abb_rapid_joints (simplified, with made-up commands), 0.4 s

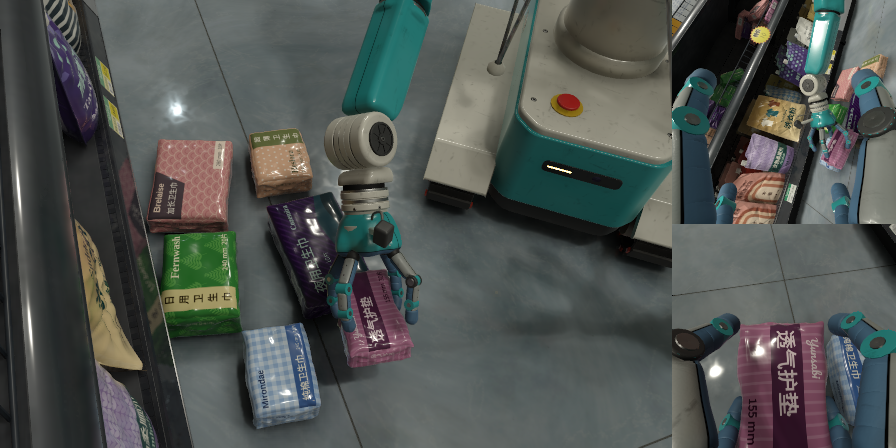R joints 26 6 5 72 47 -30 79, 546 -232 146, 68 35 -65, -9 -83 -54, 93, tips 0 -53 123, 53 0 123, 0 53 123, -54 0 123. L joints 62 61 -75 103 2 36 117, 421 72 416, -5 -100 -7, -96 7 -28, 126, tips 0 73 123, 73 0 123, 0 -73 123, -73 0 123. Torso joints 17. Camera 937 -217 835, -59 -12 -80, -29 95 8
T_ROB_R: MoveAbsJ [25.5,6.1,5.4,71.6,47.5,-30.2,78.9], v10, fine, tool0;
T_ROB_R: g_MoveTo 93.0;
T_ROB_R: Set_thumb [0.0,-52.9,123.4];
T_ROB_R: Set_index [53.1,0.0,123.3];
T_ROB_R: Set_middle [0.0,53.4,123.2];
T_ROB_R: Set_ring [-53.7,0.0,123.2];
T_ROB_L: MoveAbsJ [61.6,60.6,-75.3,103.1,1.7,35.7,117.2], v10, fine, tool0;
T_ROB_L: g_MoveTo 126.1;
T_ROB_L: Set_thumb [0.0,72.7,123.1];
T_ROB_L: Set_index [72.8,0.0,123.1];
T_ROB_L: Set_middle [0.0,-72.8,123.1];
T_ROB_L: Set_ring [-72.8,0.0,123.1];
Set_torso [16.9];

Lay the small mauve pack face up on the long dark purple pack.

T_ROB_R: MoveAbsJ [25.6,6.0,5.4,71.5,47.3,-30.1,78.9], v10, fine, tool0;
T_ROB_R: g_MoveTo 78.0;
T_ROB_R: Set_thumb [0.0,-53.0,123.4];
T_ROB_R: Set_index [53.5,0.0,123.2];
T_ROB_R: Set_middle [0.0,49.1,123.4];
T_ROB_R: Set_ring [-49.7,0.0,123.5];
